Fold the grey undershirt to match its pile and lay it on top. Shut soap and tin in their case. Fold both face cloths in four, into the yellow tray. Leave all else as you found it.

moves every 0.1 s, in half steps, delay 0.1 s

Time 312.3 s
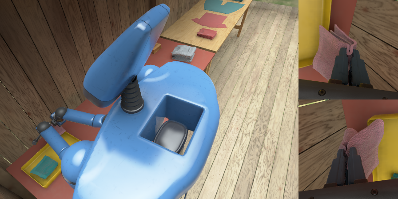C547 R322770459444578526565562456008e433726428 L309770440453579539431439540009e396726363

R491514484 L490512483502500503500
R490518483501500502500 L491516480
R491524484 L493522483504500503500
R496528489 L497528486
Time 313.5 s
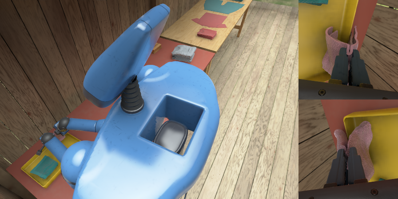C547 R325786450444579525566561456008e436729424 L313786431453579539431439539009e401733356

R526520485498500497500 L525520484498500497500
R526520485497500495500 L523518485496500497500
R525520484497500495500 L525520484496500497500
R525520484497500495500 L525520484497500495500
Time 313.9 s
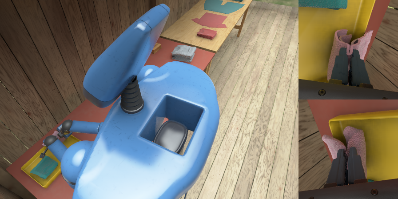C547 R330790447446581523568558455008e440733422 L318790427455581538430442541009e405737353

R525520484497500495500 L526522481496500493500
R525520484496500493500 L524518482497500495500
R525520484496500493500 L525520484494500494500
R524518486496500493500 L523520485494502494500
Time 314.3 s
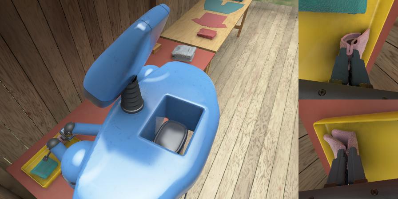C547 R336795443450584521570554453008e444736421 L324795423458584536427446542009e408740350

R526518485496500493500 L525520484496502493500
R525520484496500493500 L525520484495500491500
R525520484496500493500 L525518484495500491500
R525518484496500493500 L527518483494500494500
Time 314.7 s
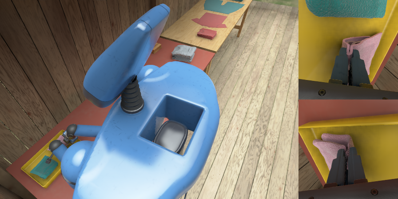C547 R341799439454587519573549452008e447738420 L329799420463587533425451544009e411741348

R527518483496500493500 L527518483494500494500
R527518483496500493500 L525516484496500493500
R525516484496500493500 L525516484496500493500
R523514487496500493500 L522514486497500495500
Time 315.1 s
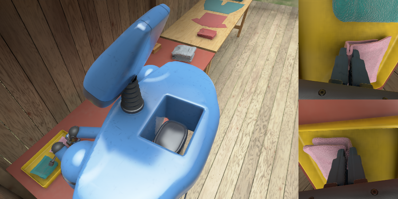C547 R347803436458589516575544451008e450740419 L335803416467589531423456546009e413743346

R519512489497500495500 L518512488497500495500
R514508492498500497500 L513510490
R507504496 L506504494
L503502498
